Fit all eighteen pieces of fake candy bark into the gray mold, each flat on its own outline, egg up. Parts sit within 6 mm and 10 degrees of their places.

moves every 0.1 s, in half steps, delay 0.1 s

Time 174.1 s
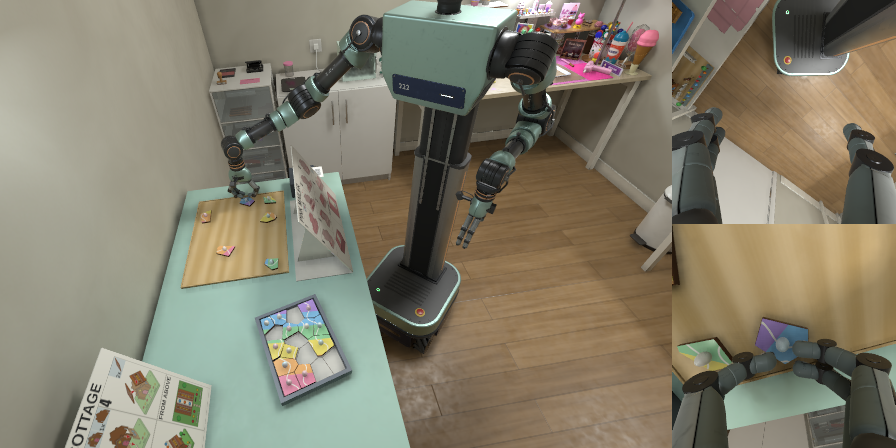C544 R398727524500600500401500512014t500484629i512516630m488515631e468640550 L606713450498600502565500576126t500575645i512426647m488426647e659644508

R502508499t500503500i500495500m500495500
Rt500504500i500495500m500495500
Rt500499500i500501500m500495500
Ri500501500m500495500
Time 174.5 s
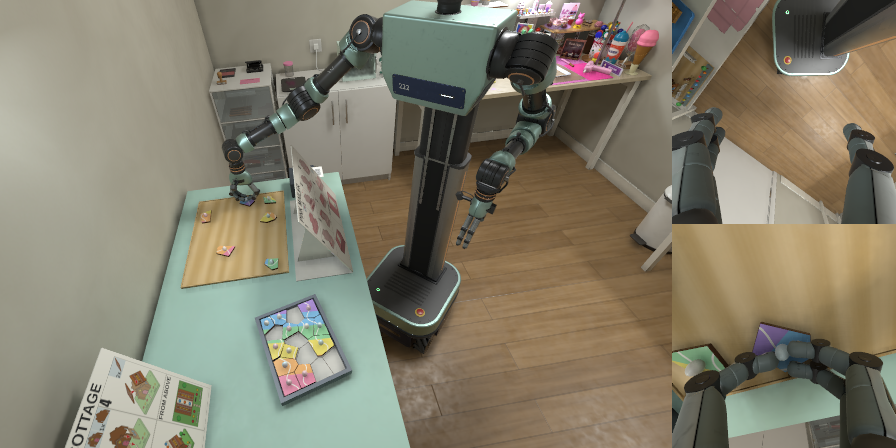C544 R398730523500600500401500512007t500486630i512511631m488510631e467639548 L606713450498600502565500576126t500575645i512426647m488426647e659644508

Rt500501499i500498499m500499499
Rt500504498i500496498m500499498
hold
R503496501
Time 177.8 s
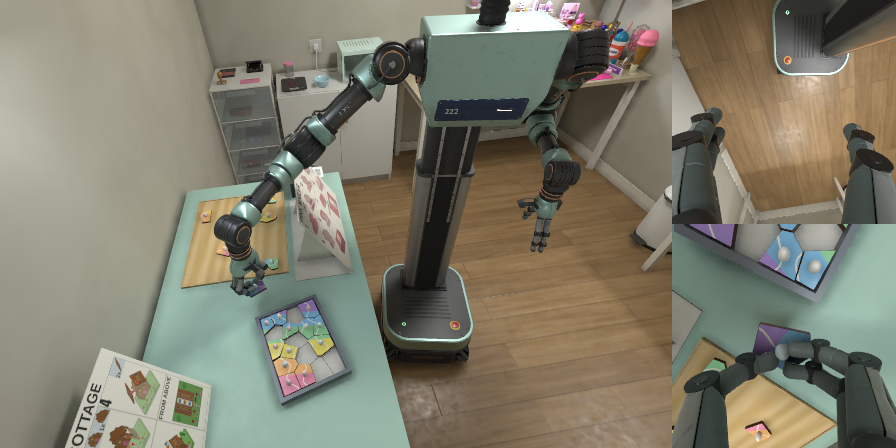C544 R430712399500600500438500422005t500487630i512511631m488506629e474634463 L653713446497600501513500599126t500575645i512426647m488426647e666644524

B517519570
B515517563
B513514552
B511512544
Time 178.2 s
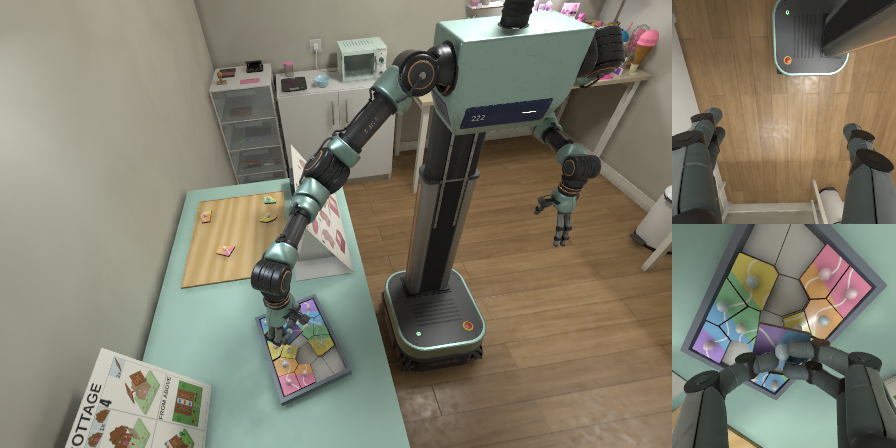C544 R460712361500600500454500411005t500487630i512511631m488506629e490634432 L669713451497600500493500600126t500575645i512426647m488426647e666644530

B509509533
Ri500495497 B506506523
B502502511
hold
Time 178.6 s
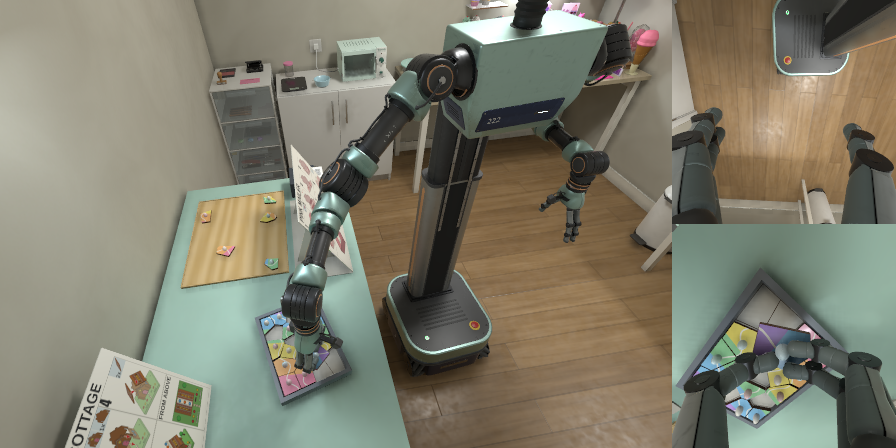C544 R479712343500600500464499407005t500486630i512511631m488506629e501634418 L677713455497600500483500598126t500575645i512426647m488426647e666644533

L499498503
hold
hold
hold
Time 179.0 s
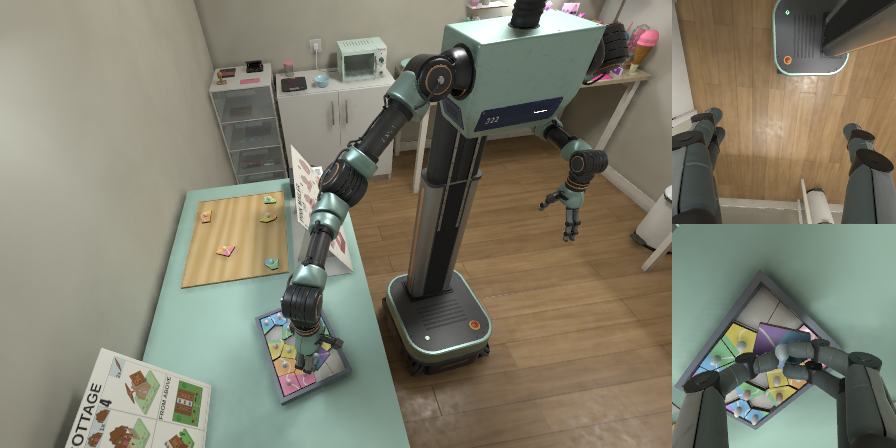C544 R478712343500600499464499407005t500486630i512511631m488506629e501634417 L677712456497600500482500598126t500575645i512426647m488426647e666644533

hold
hold
hold
R495498513500490500500
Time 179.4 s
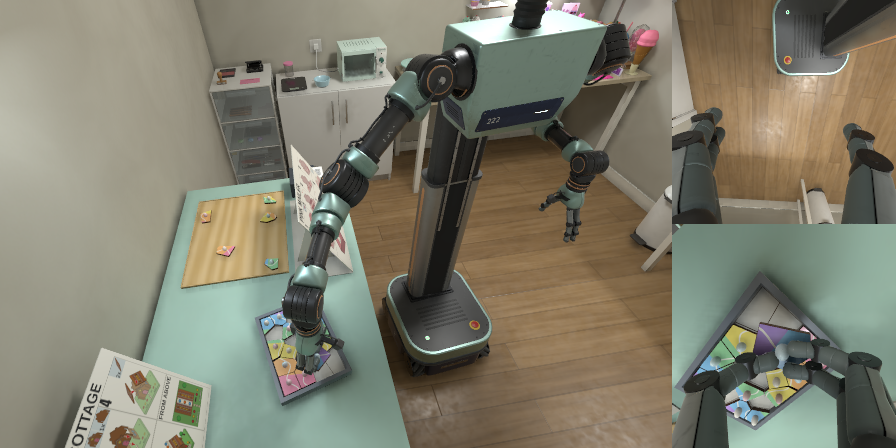C544 R478712343500600499464499407005t500486630i512511631m488506629e501634417 L677713455497600500482500598126t500575645i512426647m488426647e666644533

R489500529500478500500
R476504550500462500500
R467506567500448500500
R459510584500436500500
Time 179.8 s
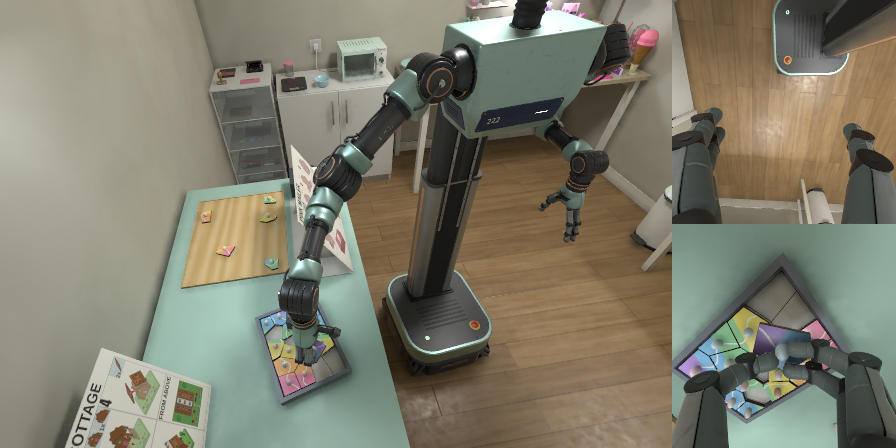C544 R476713348500600500478500402005t500486630i512511631m488506629e497633422 L677713455497600500482500598126t500575645i512426647m488426647e666644533

R453512596500426500500
R451516601500420500500
R453518600500422500500
R458518589500430500500
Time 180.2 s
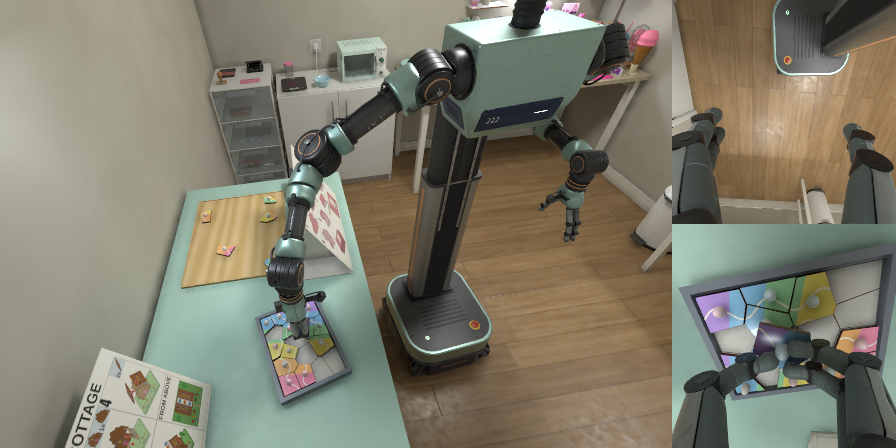C544 R466716366500600500528500404005t500486630i512511631m488506629e486623436 L677712455497600500482500598126t500575645i512426647m488426647e666644533

R463514578500438500500
R472510556500454500500
R482506539502470499500
R493502518502486499500
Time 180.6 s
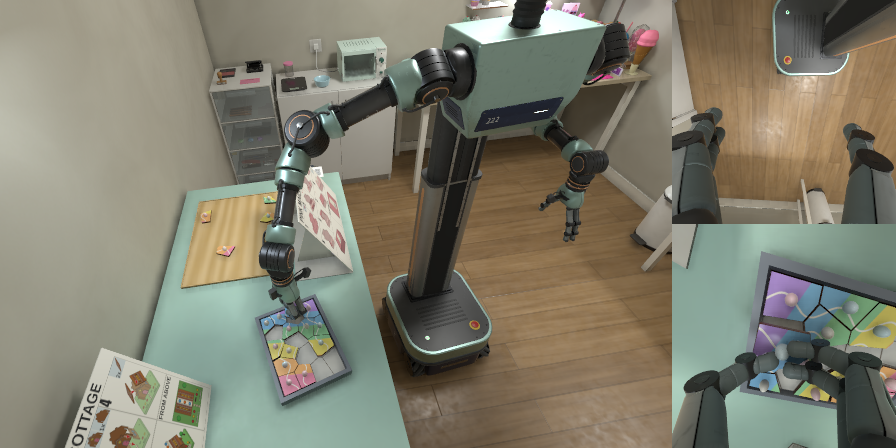C544 R458720383500600499568499426005t500486630i512511631m488506629e480612442 L677712456497600500482500598126t500575645i512426647m488426647e666644533

hold
hold
R504502498
R506508495500502500500
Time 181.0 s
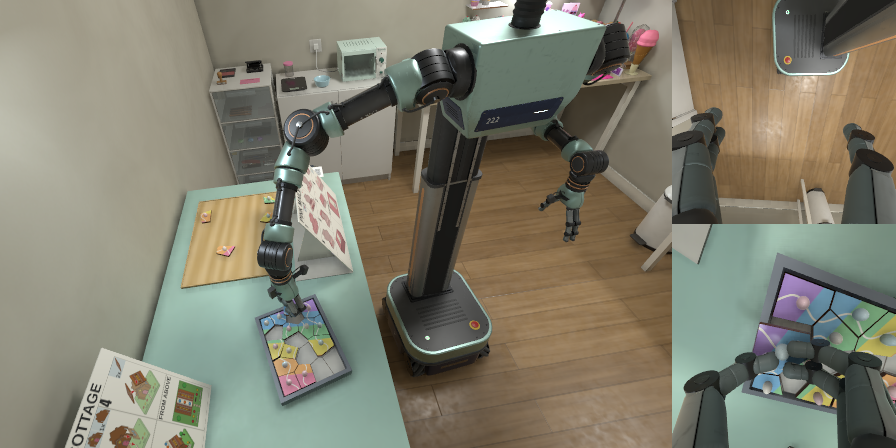C544 R458720384500600500571500429005t500486630i512511631m488506629e479611442 L677712455497600500482500598126t500575645i512426647m488426647e666644533

R508516492
R506522495500502500500
R505520498
R504516498
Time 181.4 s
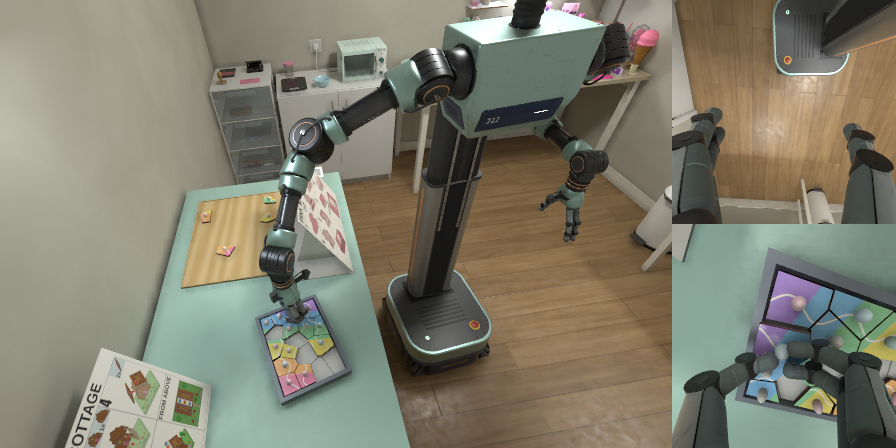C544 R459724383501600500570499428005t500486630i512511631m488506629e482618443 L677712455497600500482500598126t500575645i512426647m488426647e666644533

hold
hold
R502496499499500503500
R503498501
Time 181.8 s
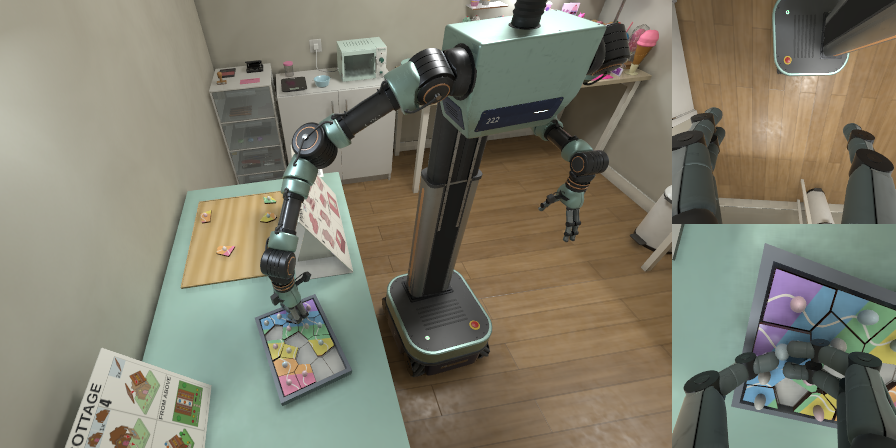C544 R459726383501600500570500428005t500486630i512511631m488506629e484621443 L677712455497600500482500598126t500575645i512426647m488426647e666644533

hold
R501498502
R501500502
R501502502
R503506501500502500500
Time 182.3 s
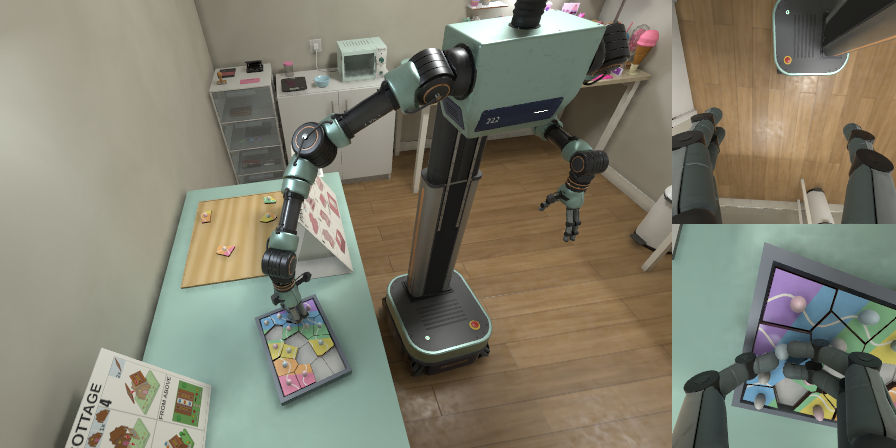C544 R459726383500600500570500428005t500486630i512511631m488506629e484621443 L677712456497600500482500598126t500575645i512426647m488426647e666644533

R502508499
R502510499
R503508501
hold
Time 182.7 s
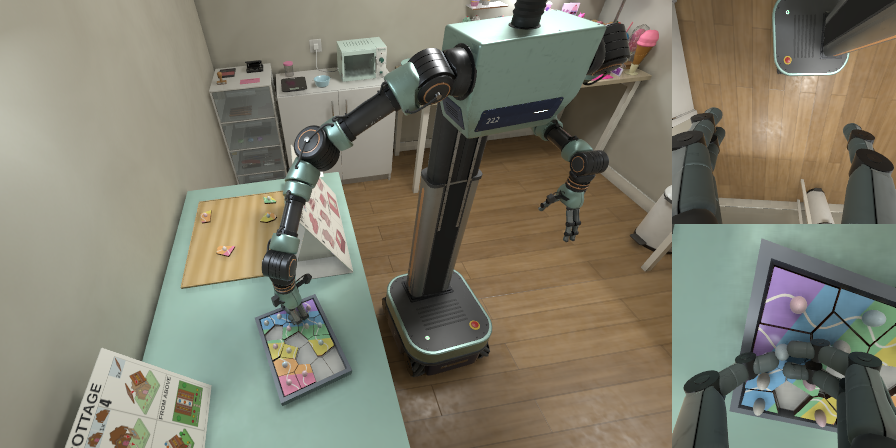C544 R459728383500600500569500428005t500486629i512511631m488506629e485624442 L677712456497600500482500598126t500575645i512426647m488426647e666644533

hold
R501500502t500502499i500498499
Rt500500501i500499500
Rt500498500i500501500m500502500
Rt500497500i500503500m500503500
Rt500495500i500504500m500505500
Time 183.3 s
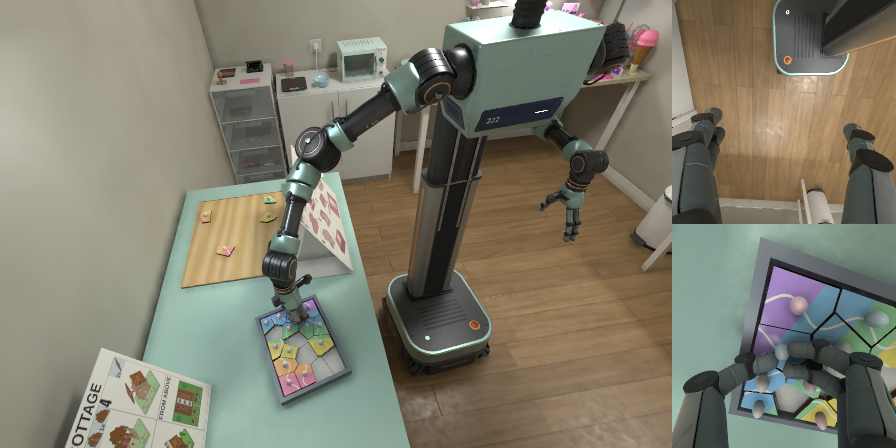C544 R459728383500600500569500428006t500485630i512512631m488507629e485624442 L677712456497600500482500598126t500575645i512426647m488426647e666644533

Rt500492500i500509500m500511501
Rt500494500i500508500m500512501
hold
hold
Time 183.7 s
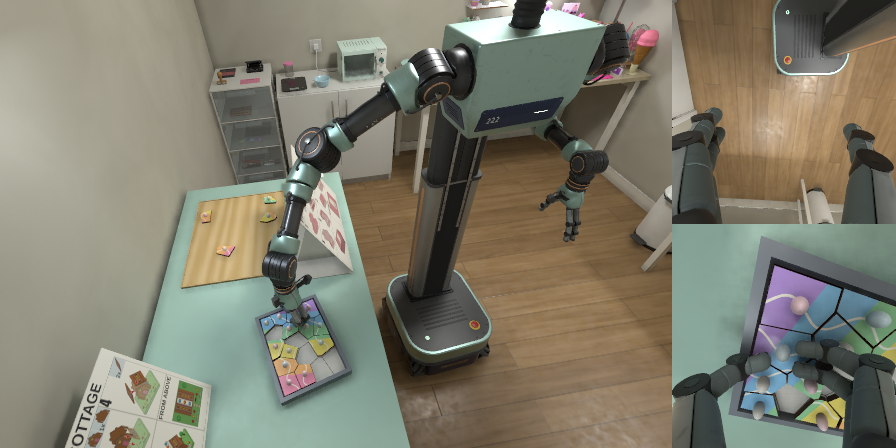C544 R459729383500600500569500428021t500479630i512519631m488515630e485624442 L677712455497600500482500598126t500575645i512426647m488426647e666644533

hold
Rm500501501
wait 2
R503496501
R503486501
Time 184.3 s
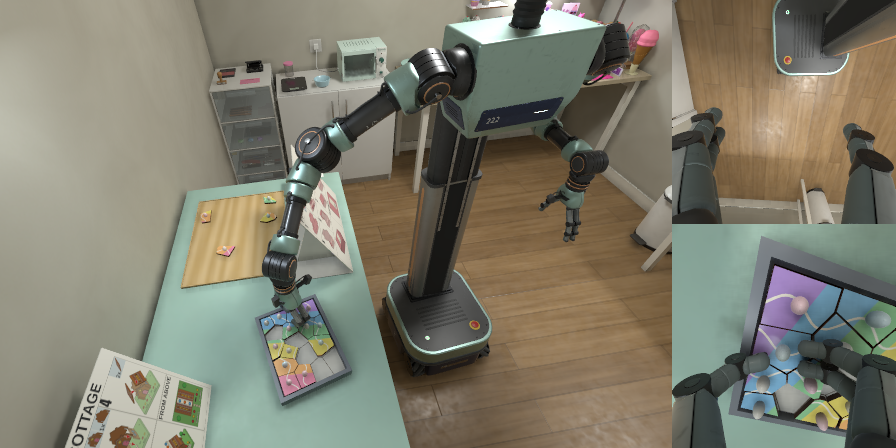C544 R459729383500600500569500428026t500478629i512521631m488521631e485624442 L677712455497600500482500598126t500575645i512426647m488426647e666644533

R500470500
R494460501498502501500
R486460502496506502500
R473470503490514502500
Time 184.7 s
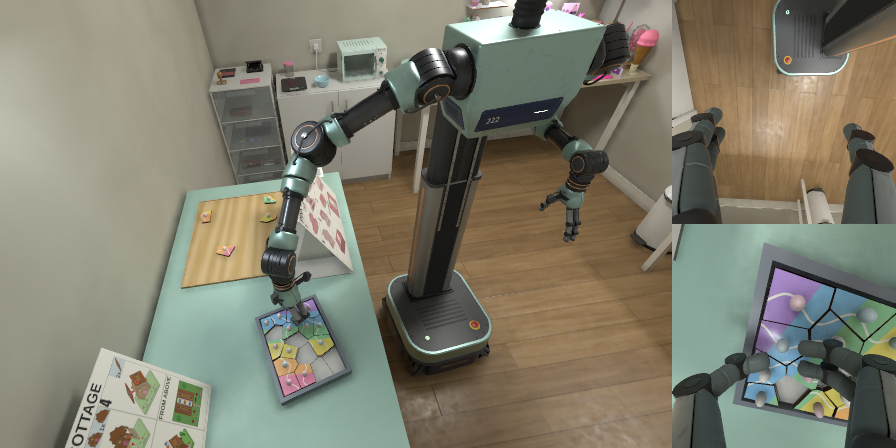C544 R459725382500600500569500428026t500478629i512521631m488521631e482619443 L677712455497600500482500598126t500575645i512426647m488426647e666644533

R458484504485522505500
R440492503480530509500
R429496503477536512500
R423496504476538515500
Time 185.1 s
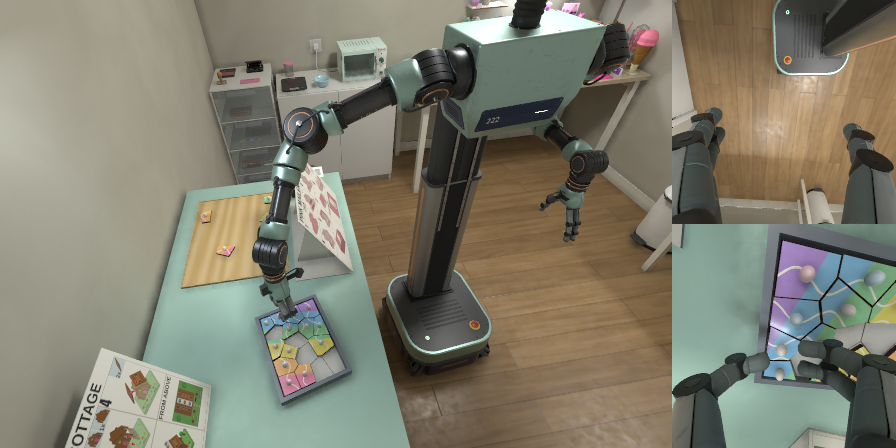C544 R450720383495599490558495418026t500478629i512521631m488521631e479610443 L677712455497600500482500598126t500575645i512426647m488426647e666644533

R419496505478540519500
R427498504480538518500
R436500504483534516500
R449498503487526515500
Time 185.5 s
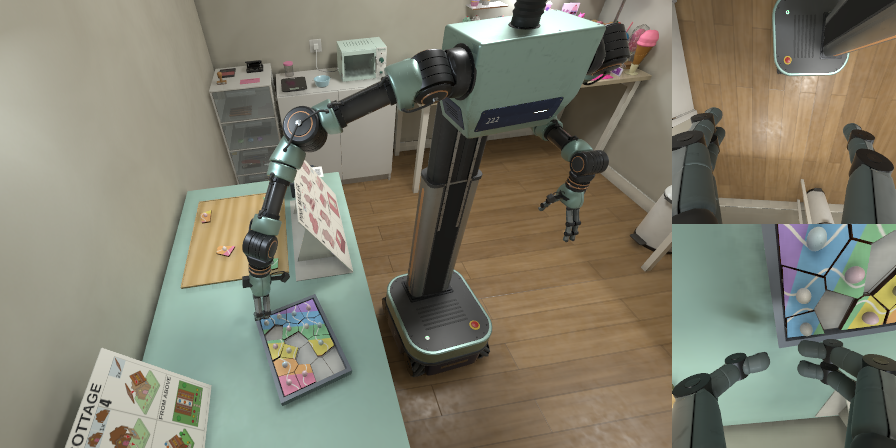C544 R433720383480595478534486407026t500478629i512521631m488521631e479611445 L677712456497600500482500598126t500575645i512426647m488426647e666644533

R466498502491518510500
R480498500494510507500
hold
hold
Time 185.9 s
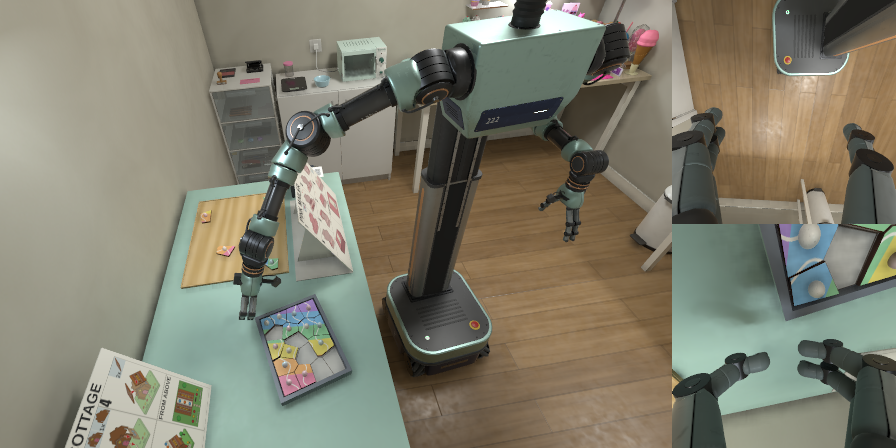C544 R425720383469592475522482404026t500478629i512521631m488521631e480614446 L677712456497600500482500598126t500575645i512426647m488426647e666644533

hold
hold
B495497497
B486492493
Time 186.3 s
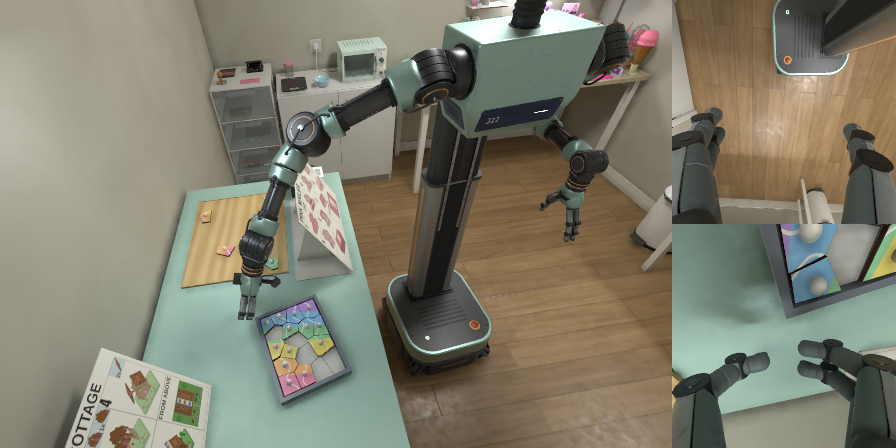C544 R424720384469592475522482404026t500478629i512521631m488521631e480615446 L677712456497600500482500598126t500575645i512426647m488426647e666644533

B474487487
B464482482
B455477477
B449473474
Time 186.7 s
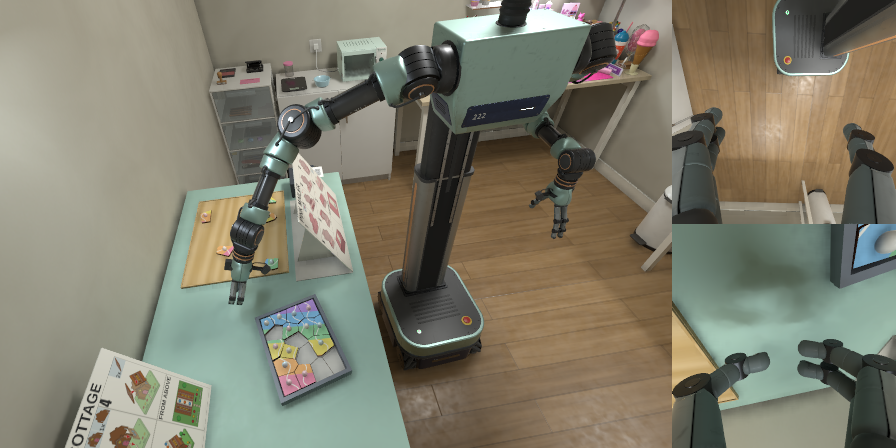C544 R413720400467592477518482403026t500478629i512521631m488521631e472615458 L668713462496600500486499599126t500575645i512426647m488426647e661644539

B443471470
B439470468
B436469467
B439469469
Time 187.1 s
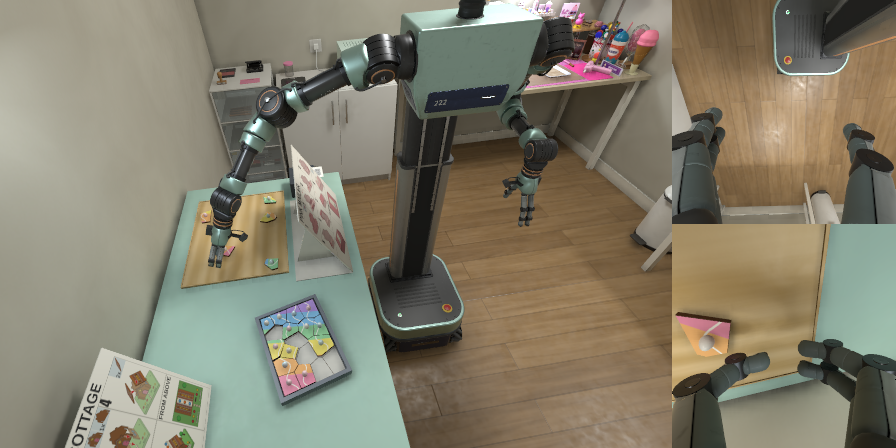C544 R388720438466592480509482402026t500478629i512521631m488521631e454615489 L648713477497600500495500600126t500575645i512426647m488426647e649644554

B441470469
B445472471
B451476475
B459479479
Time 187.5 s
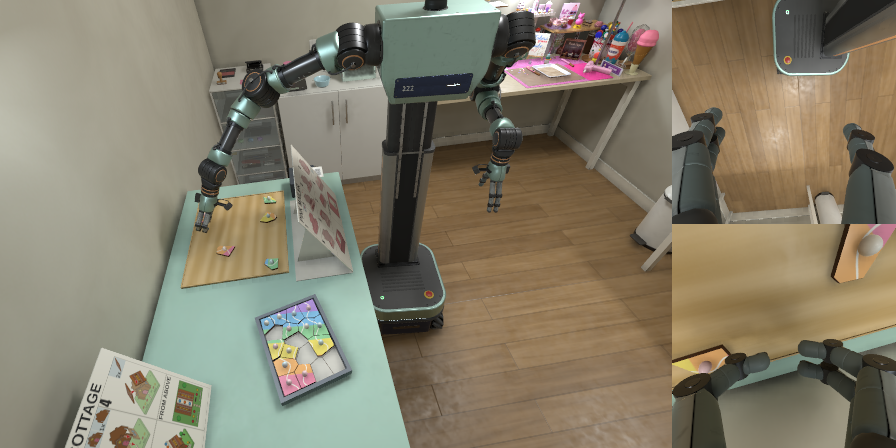C544 R370720475465592482502481402026t500478629i512521631m488521631e438615524 L632712494497600500503500600126t500575645i512426647m488426647e638644572

B467483483
B478488487
B489494494
hold
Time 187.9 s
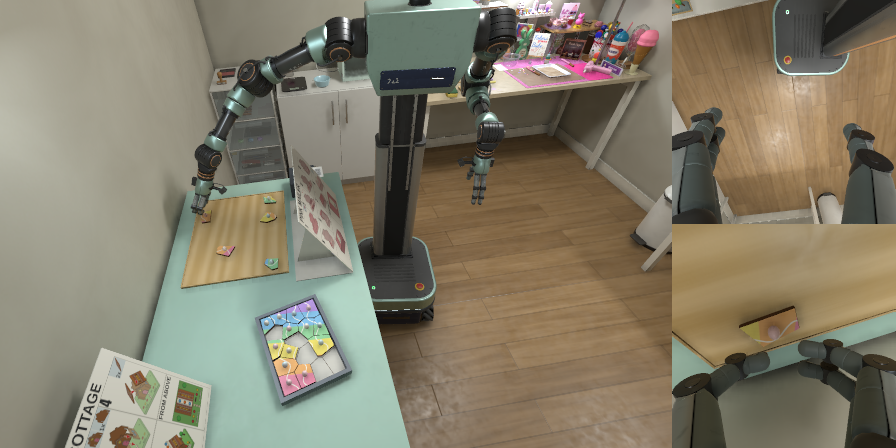C544 R359720500464592484497481402026t500478629i512521631m488521631e429614544 L622712505497600500508500600126t500575645i512426647m488426647e632644582

hold
hold
hold
hold
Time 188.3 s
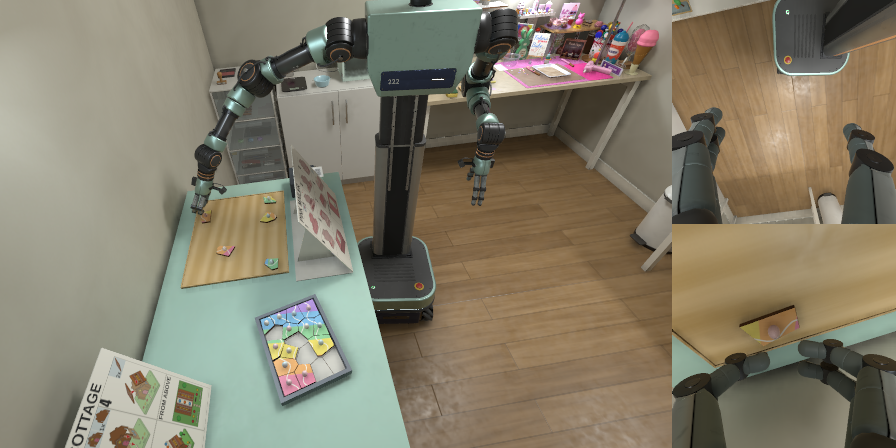C544 R359720499463592484497482402026t500478629i512521631m488521631e429615545 L622713504497600501508500600126t500575645i512426647m488426647e632644582

R500498504500500500500
hold
hold
hold
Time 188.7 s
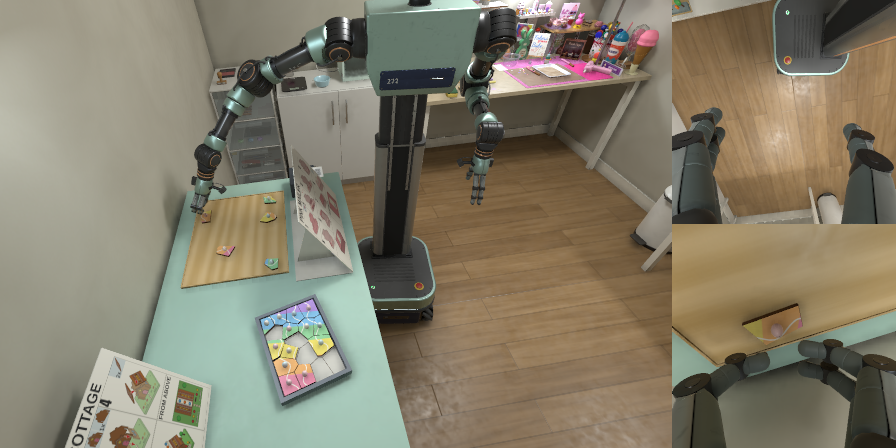C544 R359720500463592484497482402026t500478629i512521631m488521631e429615545 L622712505497600500508500600126t500575645i512426647m488426647e631644583

hold
R501512502t500506500i500495500m500495500
R499528503
R501538502i500495500m500495500
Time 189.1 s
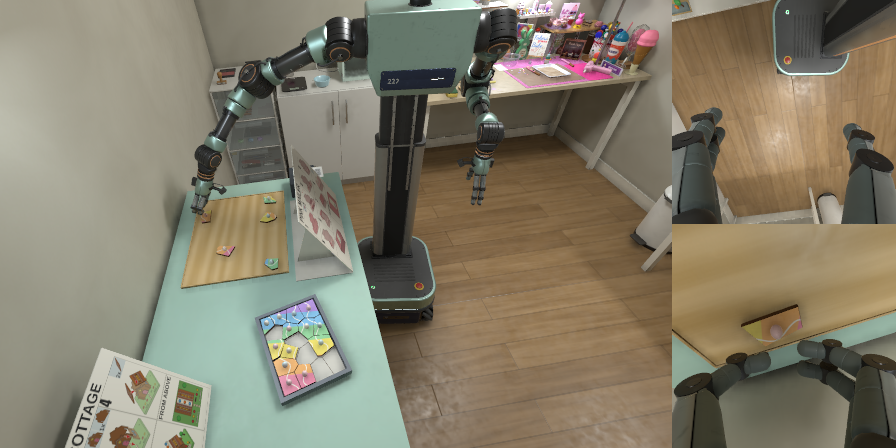C544 R359721500463592484497482402025t500479629i512521631m488520631e429616545 L622712505497600501508500600126t500575645i512426647m488426647e631644583

R502534499t500503500i500495500m500495500
R504524498t500502500i500495500m500495500
R504514498t500502500i500495500m500495500
R503504501t500503500i500495500m500495500
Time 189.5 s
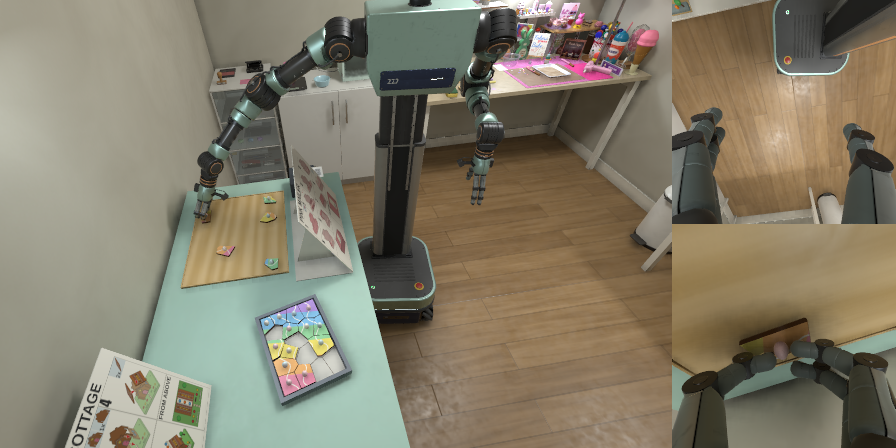C544 R359728500464592484497482402012t500484630i512514631m488513631e434625542 L622712505497600500508500600126t500575645i512426647m488426647e631644583

Rt500504500i500495500m500495500
Rt500504500i500495500m500495500
Rt500499500i500500499m500494500
Rt500501498i500497498m500499499
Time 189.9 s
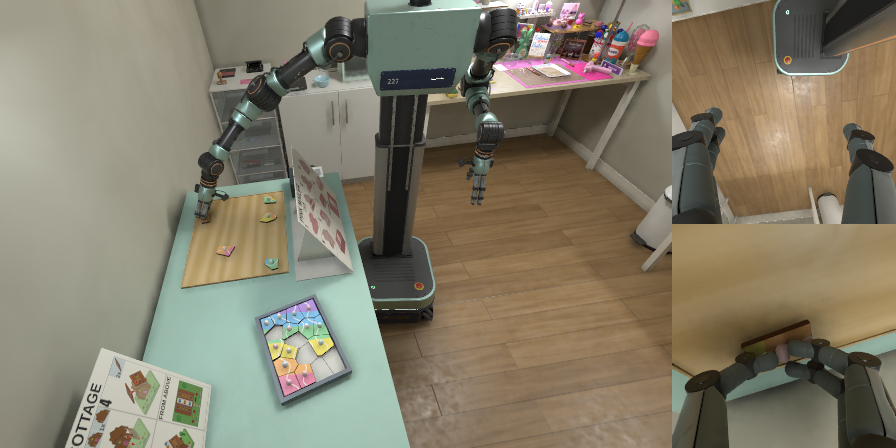C544 R359729500463592484497482402006t500486630i512511632m488507631e434626542 L622712505497600500508500600126t500575645i512426647m488426647e631644583

Rt500503497i500496497m500500498
hold
Rt500504498i500495498m500499499
R500498500
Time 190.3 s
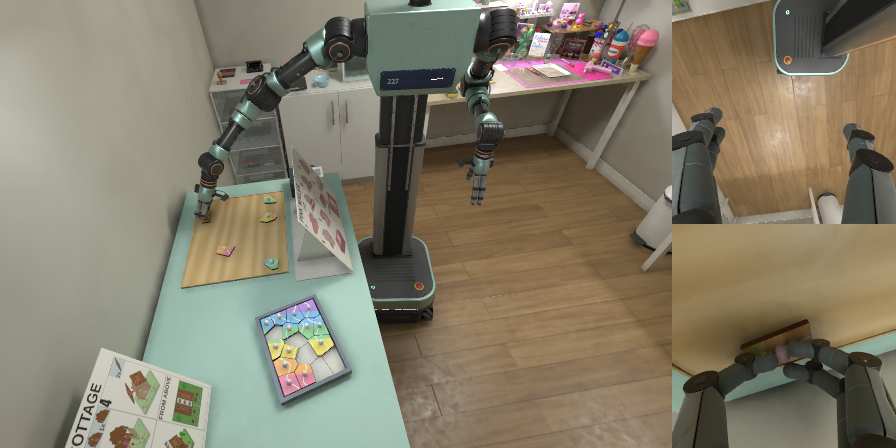C544 R359729500463592484497482402005t500486629i512511631m488506629e434626542 L622712505497600500508500600126t500575645i512426647m488426647e631644583

hold
R500498500
hold
hold
hold
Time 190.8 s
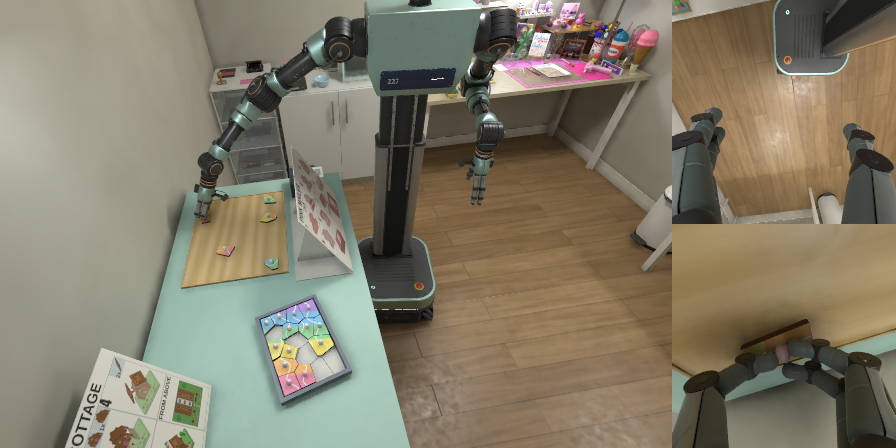C544 R359729500463592484497482402004t500486629i512511631m488505629e434627541 L622712505497600500508500600126t500575645i512426647m488426647e631644583

R501484502
R502470499
R507454486500502500500
R517446470500504500500t500503499
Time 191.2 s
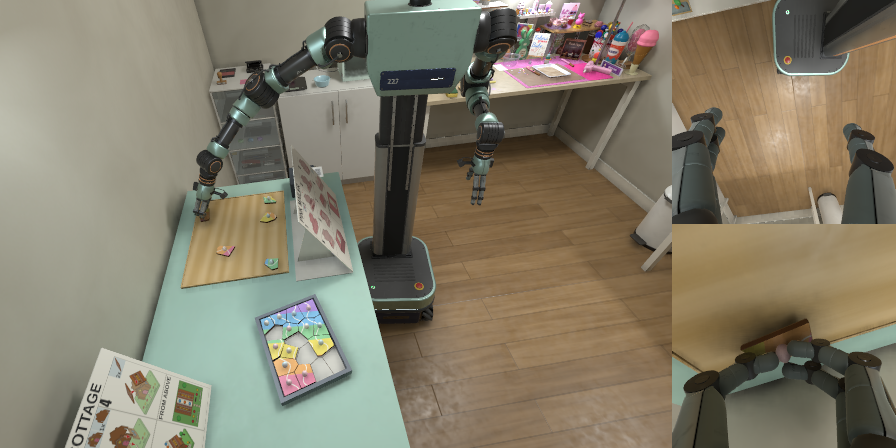C544 R359725500463592484497482402004t500486629i512511632m488505629e433624543 L622712505497600500508500600126t500575645i512426647m488426647e631644583

R530444445500504500500i500496498m500501501
R541450425500504500500
R552450405t500502499
R556450399500502500500
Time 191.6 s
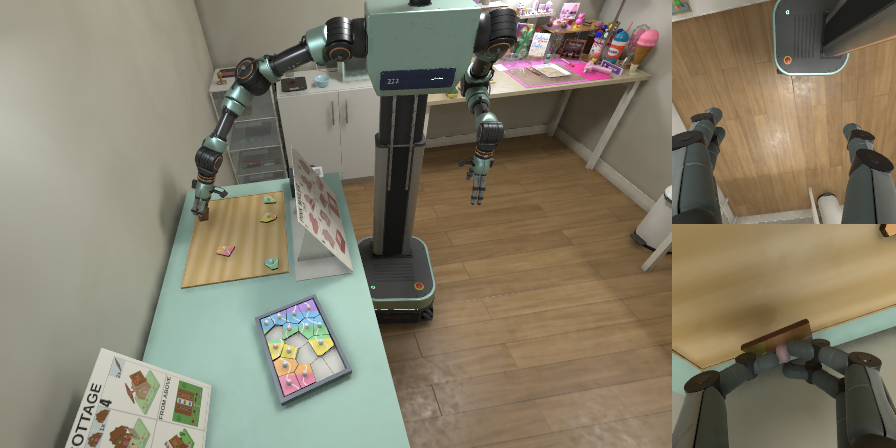C544 R364716490463592485494482402004t500487630i512511632m488505630e428612543 L622712505497600500508500600126t500575645i512426647m488426647e631644583

R553454404500502500500
R547460418
R536472444
R525480463
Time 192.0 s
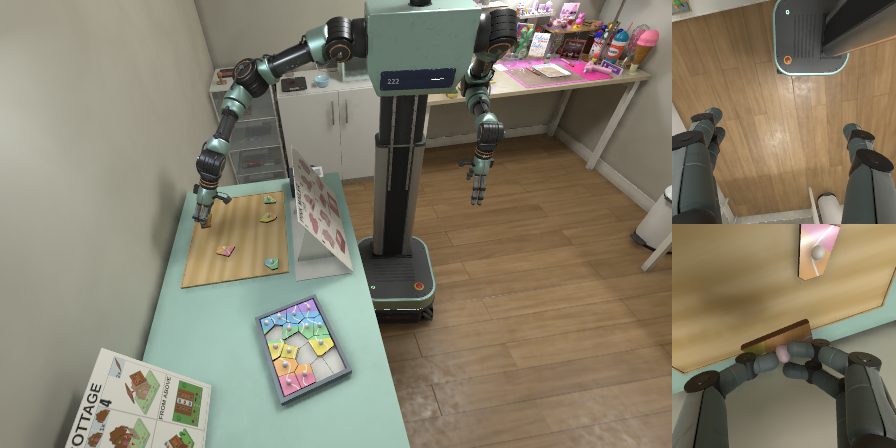C544 R375707469462592486493482402005t500487630i512511632m488506630e427611538 L622712504497600501508500600126t500575645i512426647m488426647e631644583

R514490483
hold
hold
hold
hold
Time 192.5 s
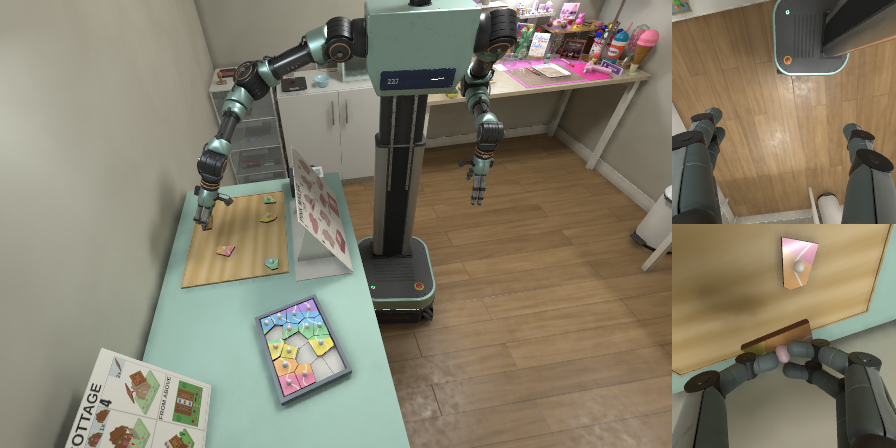C544 R377705465463592486493482402005t500487630i512511632m488506630e427613537 L622712505497600500508500600126t500575645i512426647m488426647e631644583

hold
B506503503
B516508509
B528514515
B539520520
